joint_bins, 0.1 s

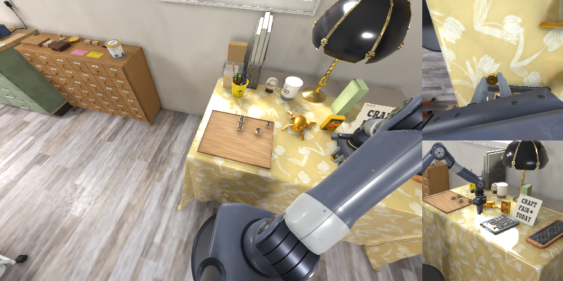R joints 34 55 71 1 54 -138, 504 -302 81, 1 0 -100, 97 24 1, 24. Torso joints 498. Base. Camera 10 171 751, 54 15 -83, 26 -96 0

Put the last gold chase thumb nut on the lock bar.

135 132 119 128 132 110 41 128 128 128 128
